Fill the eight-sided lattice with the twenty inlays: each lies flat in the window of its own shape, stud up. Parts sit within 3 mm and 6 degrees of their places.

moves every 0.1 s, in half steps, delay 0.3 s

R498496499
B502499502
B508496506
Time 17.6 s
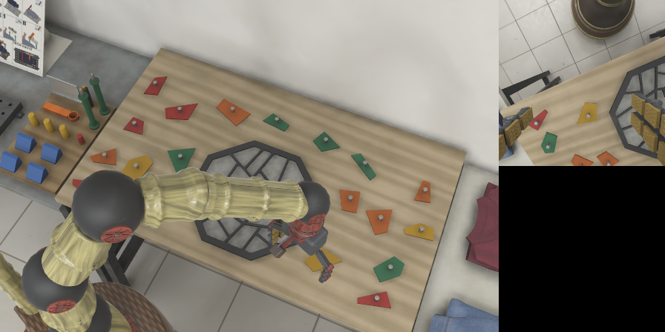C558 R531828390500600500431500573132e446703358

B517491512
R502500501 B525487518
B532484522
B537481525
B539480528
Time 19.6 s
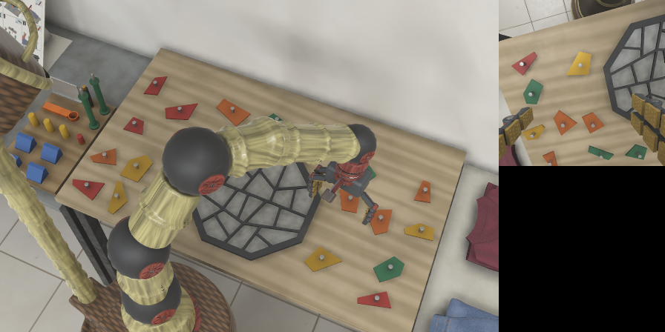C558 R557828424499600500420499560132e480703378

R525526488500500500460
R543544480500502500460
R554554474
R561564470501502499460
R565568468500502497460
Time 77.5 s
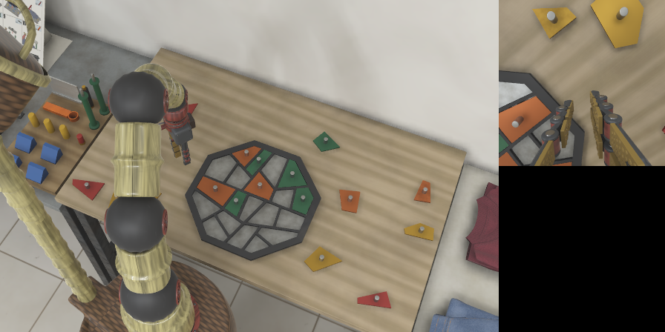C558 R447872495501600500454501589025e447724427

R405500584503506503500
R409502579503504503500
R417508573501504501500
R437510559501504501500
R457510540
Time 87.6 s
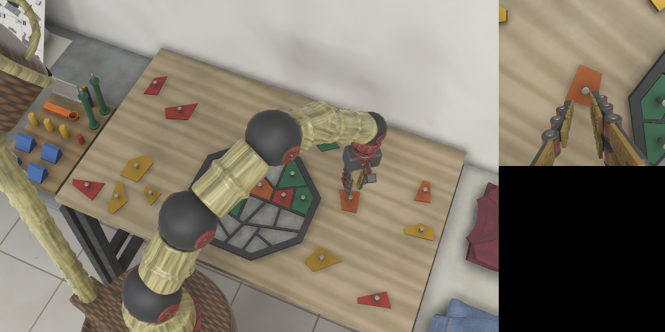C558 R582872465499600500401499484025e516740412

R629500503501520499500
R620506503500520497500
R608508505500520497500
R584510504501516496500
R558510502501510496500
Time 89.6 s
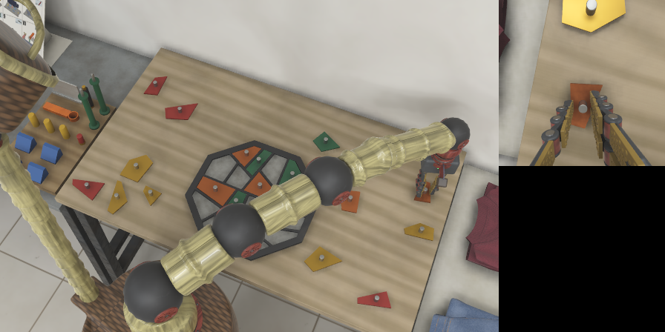C558 R630883468500600500401500511024e543784415

hold
hold
hold
hold
R493496499
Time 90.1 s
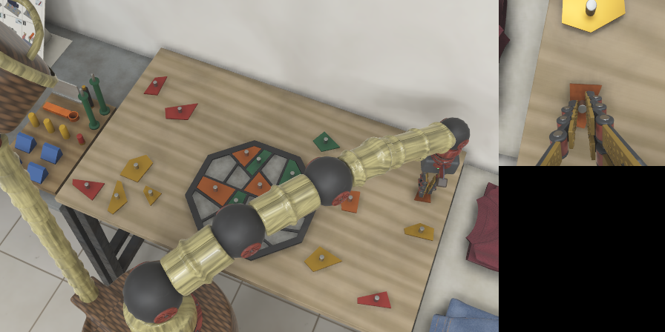C558 R630883468500600500401500511011e543784415

R490496499
hold
hold
hold
R496474496
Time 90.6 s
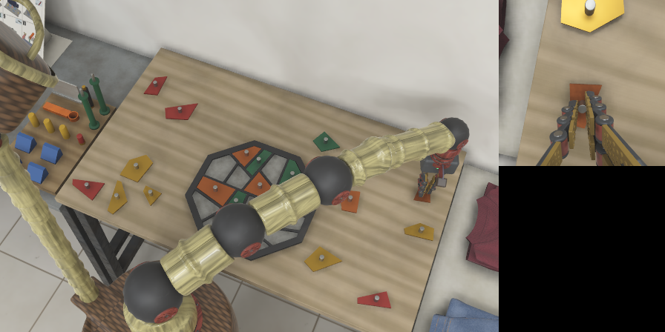C558 R630883468500600500401500511010e542783415

R491454497
R474440495501494499500
R446446490500490500500
R417458486500484500500
R398472483500480500500
R381484481499476501500
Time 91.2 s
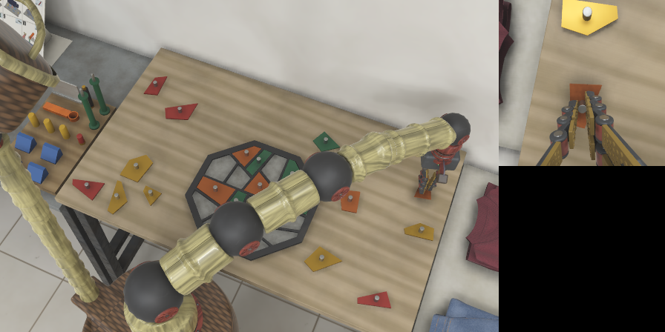C558 R627875467500600500400500509010e539770414

R373488480499474501500
R369492479499474501500
R366494479500472503500
R365496477500472503500
R366496479499474501500
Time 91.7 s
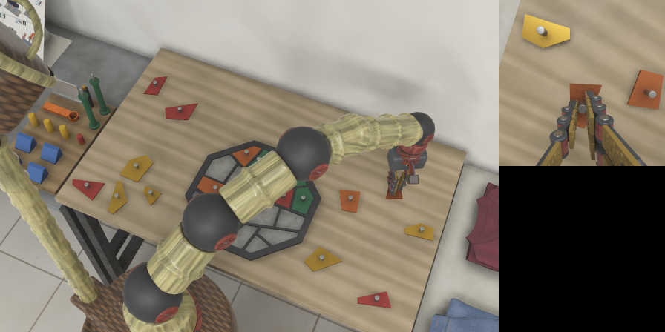C558 R599870462501600501401501489010e521743410

R366496479497474503500
R368496480497472503500
R369496479500472503500
R368496477500474503500
R368496477500474503500
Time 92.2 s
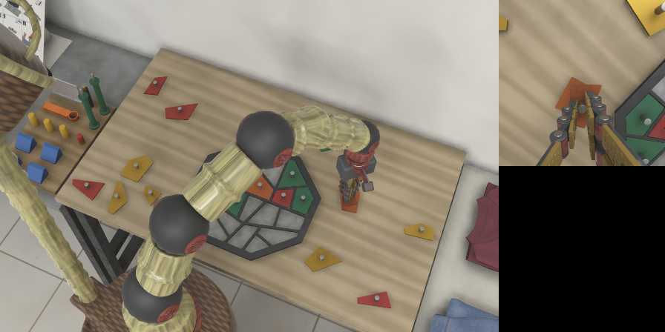C558 R565870457501600500406501466010e503728406

R368498477499472501500
R369498479499472501500
R369498479500474503500
R369496479500474503500
R369500479500474503500
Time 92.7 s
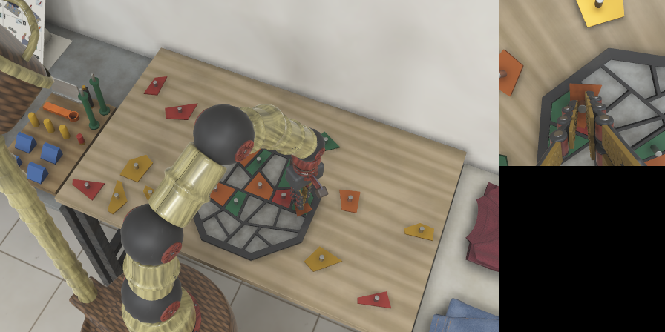C558 R530870451501600500417501444010e484718401

R376502480500474503500
R386508481500476503500
R408510485500480503500
R433510489500486503500
R464506494500492503500
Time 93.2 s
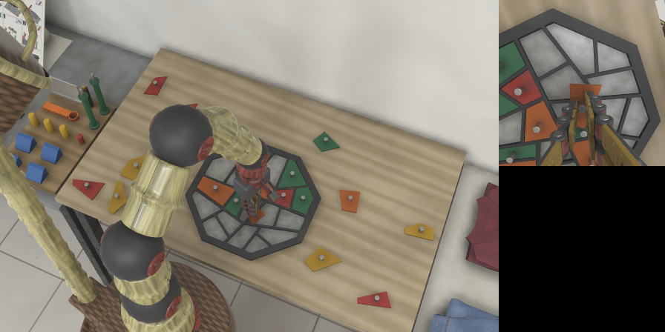C558 R497871445501600500432501426010e468713396

R489500498
hold
R501496499
hold
hold
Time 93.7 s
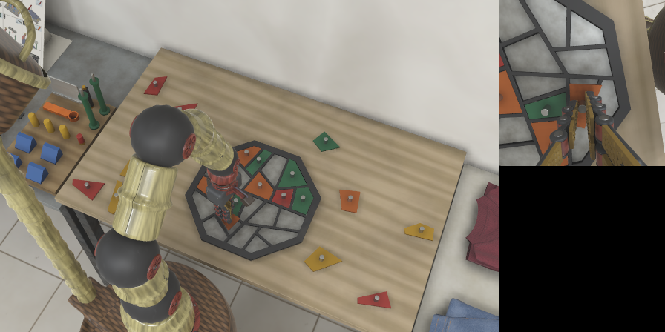C558 R485873443500600500440500420010e465712396

R501496499
R504498498
hold
hold
hold
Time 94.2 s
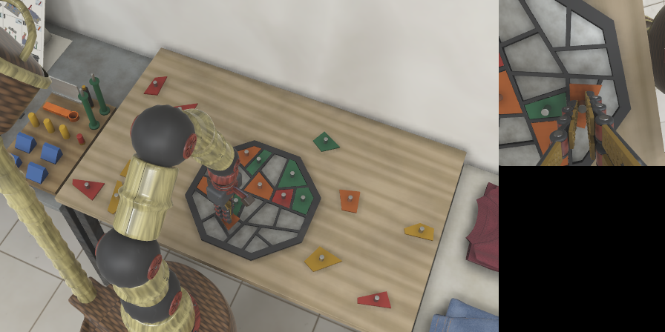C558 R485873444500600500439500420010e465713396

R500512497
R501528496
R501530496
R501520499
R500512497
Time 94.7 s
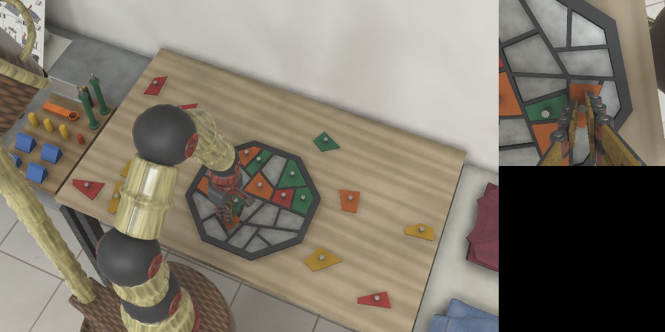C558 R485877443500600500439500420010e466714399

R500510497
hold
hold
hold
hold
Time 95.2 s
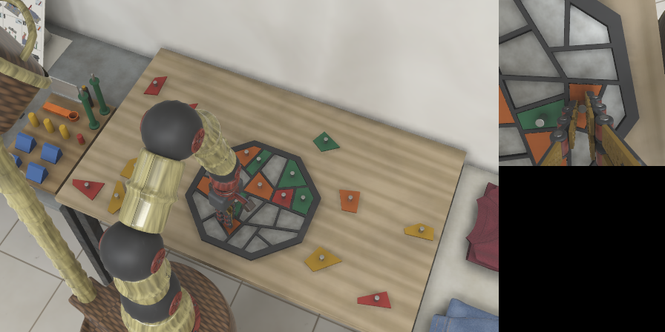C558 R486881444500600500439500420010e468717402

R500498497500500500514
hold
hold
hold
hold
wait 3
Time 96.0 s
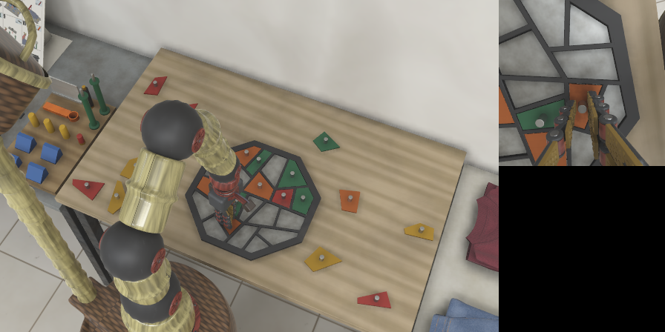C558 R485881444500600500439500421024e468717402

R500472497
R497448497
R479448502
R455470507
R426486518500502500500
R405490526
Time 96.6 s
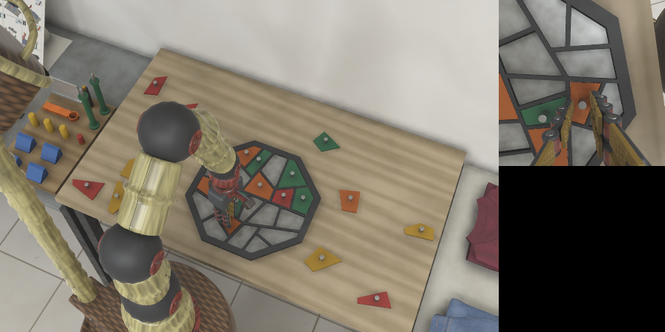C558 R485875444500600500439500421024e464713397

R388492526
R382494526
R379496526500502503500
R381498528
R379498529502502504500
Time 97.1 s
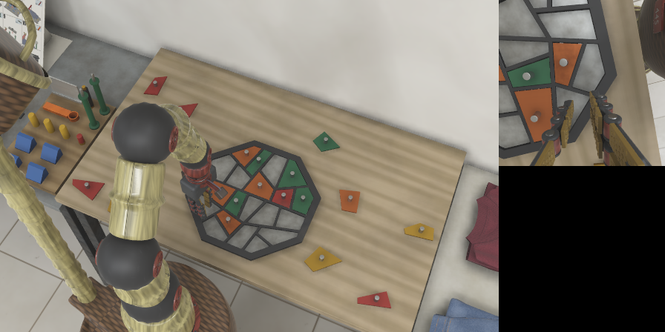C558 R462872449501600500439501421024e453712398

R378498528
R379498526
R379500526500502503500
R386506525
R396510523
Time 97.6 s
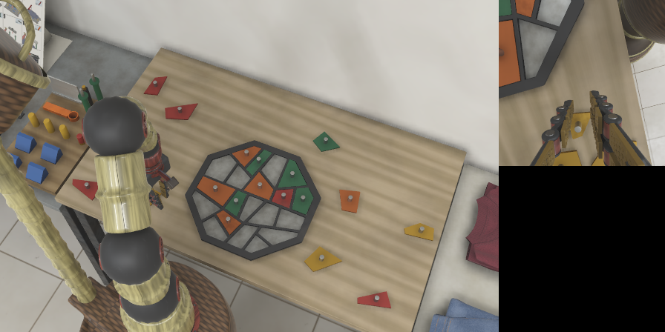C558 R431872457501600500438501422024e439714403

R420512518
R444512513502502504500
R470506505
hold
hold
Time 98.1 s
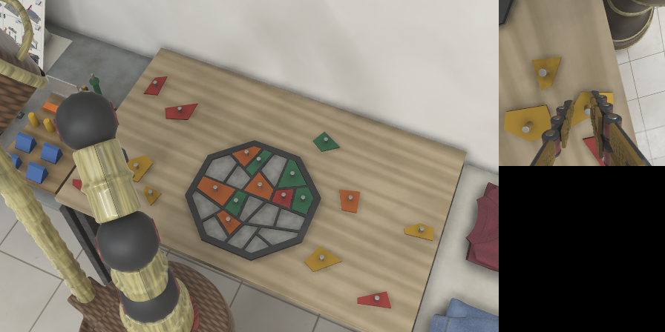C558 R405875463501600500437501422024e428718409

hold
hold
hold
R501520499
R501538499500500500475
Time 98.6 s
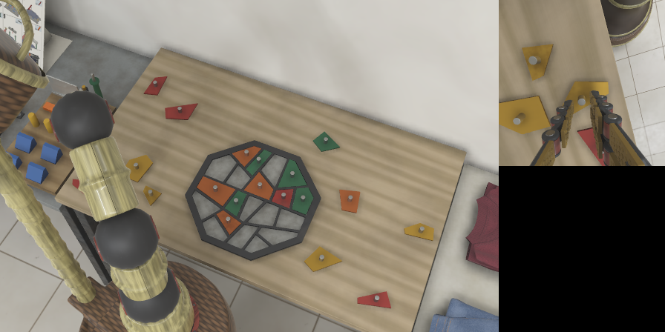C558 R403875464500600500436500423024e427719409

R501536499
R500516500
hold
hold
hold
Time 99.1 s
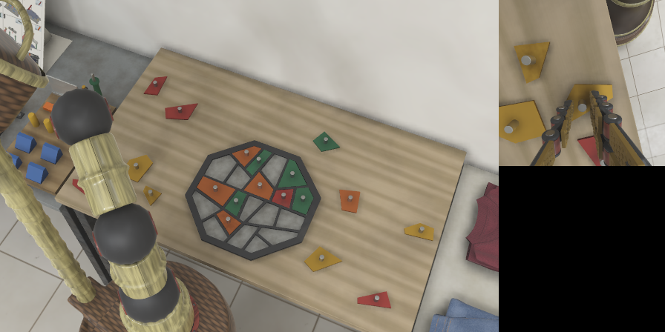C558 R403882464500600500436500423024e425723414

R500498497
hold
hold
R500476497
R504456496
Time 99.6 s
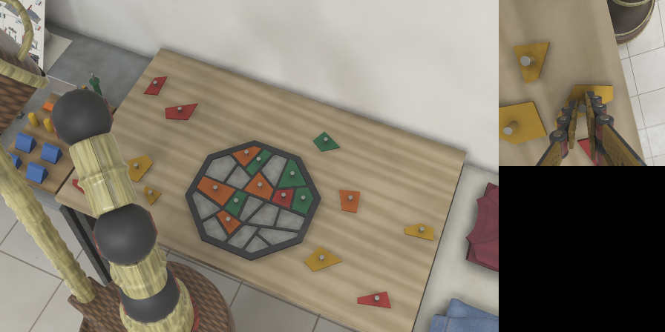C558 R403882464500600500436500423011e425723414

R524446492500508500500
R552452483500520500500
R583462476500532500500
R607474468500540500500
R622486464499546499500
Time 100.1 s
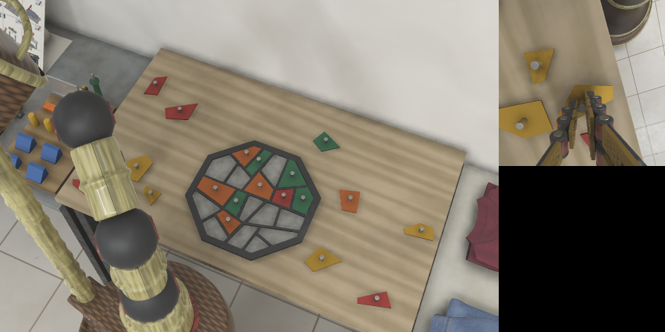C558 R408873463500600500432500427010e430717407

R629492462500550497500
R630494461500550497500
R630496461500550497500
R630496461500552497500
R633498460498552496500
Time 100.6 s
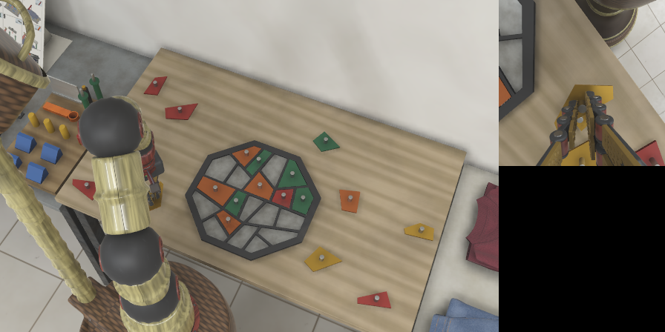C558 R439870455499600501408499460010e445711398

R632496462498550496500
R632498462497550497500
R632498462500550497500
R633498460500552497500
R632498459498552496500
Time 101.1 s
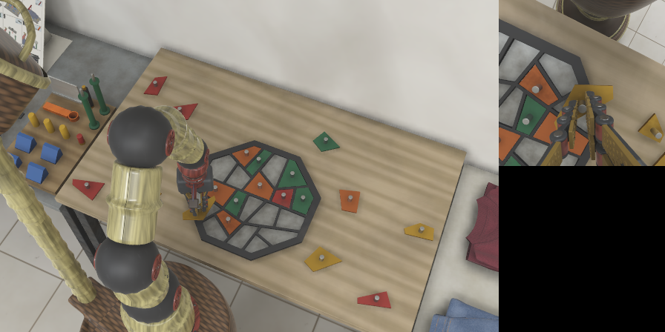C558 R472870445498600500400498504010e459710393

R630500461497550497500
R625504464497546497500
R615510468498544496500
R591510476498534496500
R564510481500524497500
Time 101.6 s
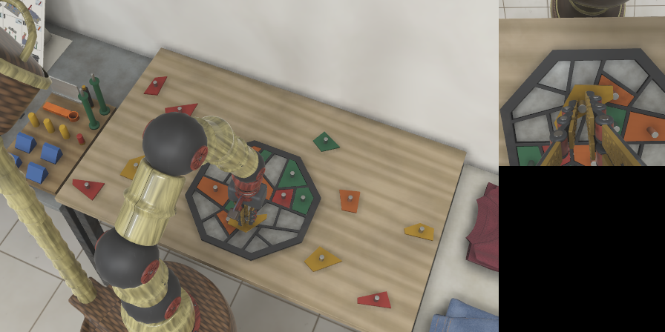C558 R505871436498600500412498547010e473712392

R534504488500512497500
Re517500516
hold
hold
R500516500
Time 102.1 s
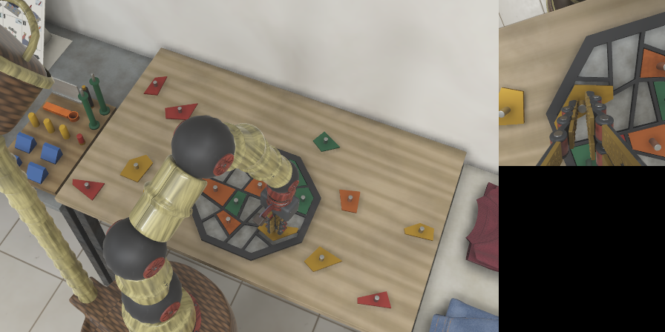C558 R520873432500600500422500563010e481714392

R500532500
R500532500
R500520500
R499512499
R498510496
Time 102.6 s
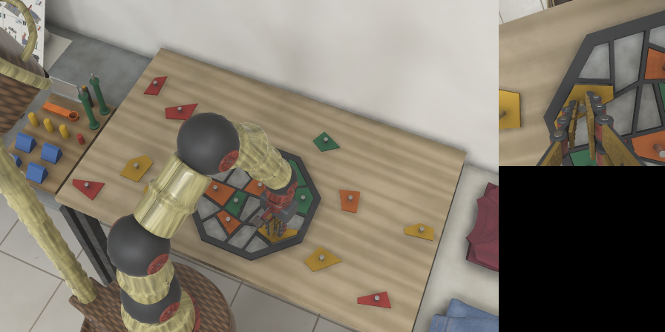C558 R520879433500600500422500562010e484717396

R500504497
hold
hold
R499500499500500500514
hold
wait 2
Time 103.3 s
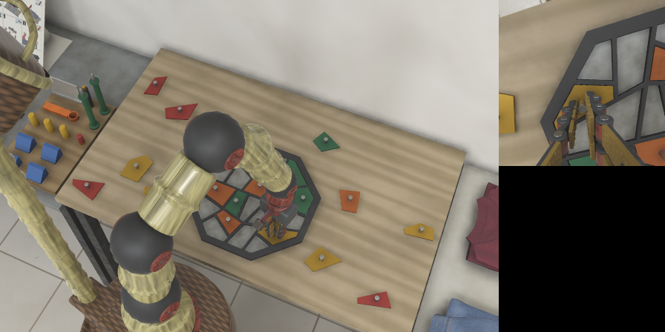C558 R520881433500600500422500562010e486719397

hold
R500496497
hold
hold
hold
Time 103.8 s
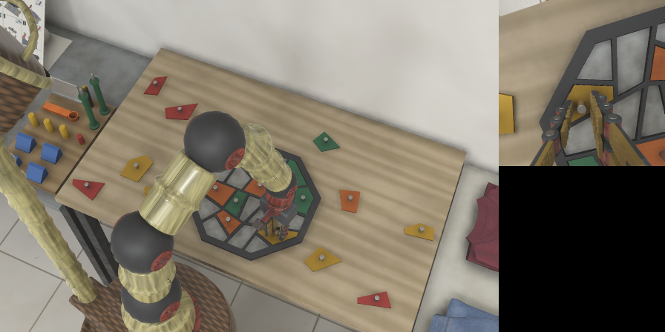C558 R520881433500600500422500562024e486719398

hold
R500472497
R504448496500502500500
R521448484500504500500
R540470466500506500500
R569486447500508500500
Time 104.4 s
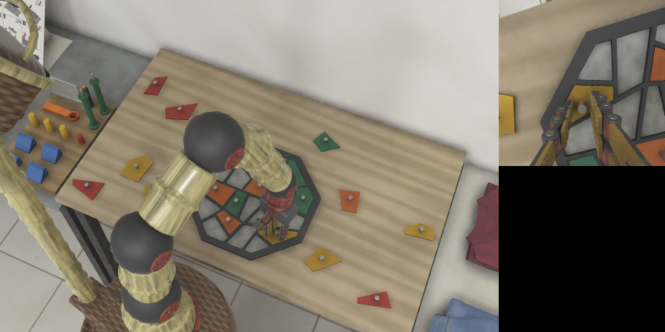C558 R520878433500600500422500563024e483716395

R593490433500510500500
R606492422500512500500
R609494416499512499500
R611496414499514499500
R611498414499514499500
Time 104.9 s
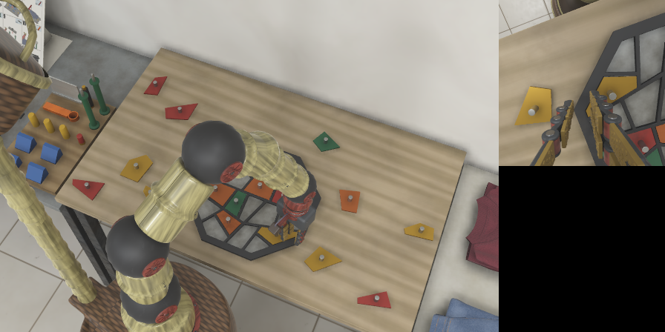C558 R536872421500600501426499568024e490715386

R612500416499514499500
R609502416497514497500
R604506422497512497500
R594508429497512497500
R573510443497508497500
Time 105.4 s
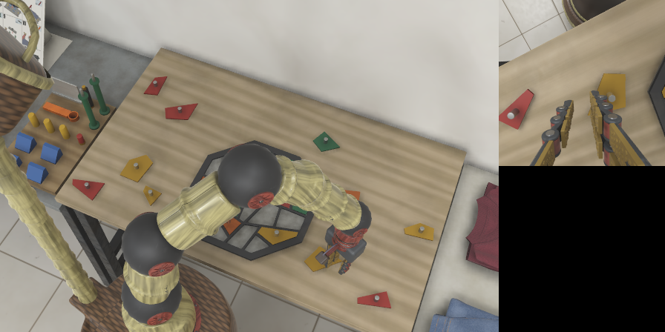C558 R565872400499600502435498576024e506720377

R551510460499506499500
R525506479
hold
hold
hold
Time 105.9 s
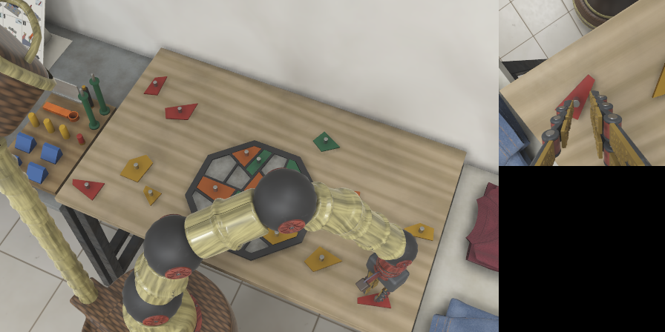C558 R585875385499600501442499581024e517727372

R497496500499500499500
hold
R499508501
R499530501
R497538500500500500475
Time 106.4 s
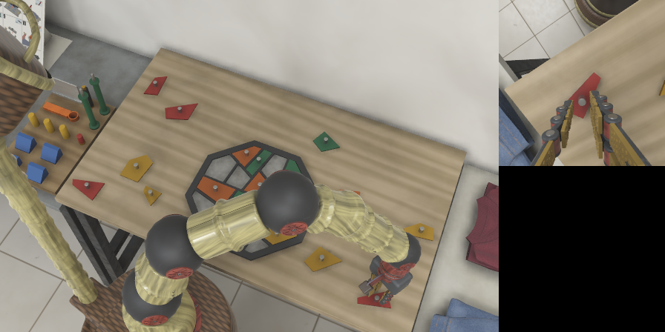C558 R585875385500600500442500581024e517727372

R499526499
R499508499
hold
hold
hold
